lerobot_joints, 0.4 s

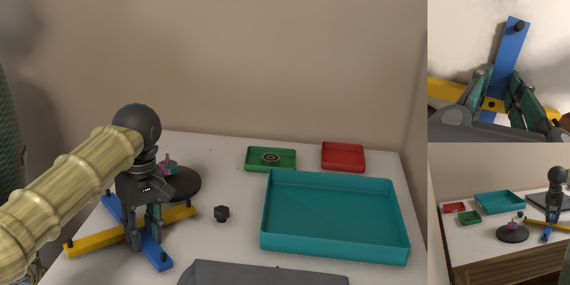R joints 126 82 67 137 103 95 -57, 469 -366 26, -1 0 -100, -93 -37 0, 29. Torso joints 428. Base. Camera 442 -1163 614, 18 88 -44, 98 -20 1
{"j1.pos": 126.4, "j2.pos": 82.2, "j3.pos": 66.5, "j4.pos": 136.9, "j5.pos": 102.8, "j6.pos": 95.4, "j7.pos": -57.5, "grip.pos": 26, "t1.pos": 428.0, "forward.pos": 0.0, "left.pos": 0.0, "turn_left.pos": 0.0}

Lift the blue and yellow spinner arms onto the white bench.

{"j1.pos": 126.1, "j2.pos": 82.3, "j3.pos": 66.2, "j4.pos": 137.0, "j5.pos": 102.3, "j6.pos": 95.0, "j7.pos": -57.6, "grip.pos": 44, "t1.pos": 428.1, "forward.pos": 0.1, "left.pos": 0.0, "turn_left.pos": 0.0}
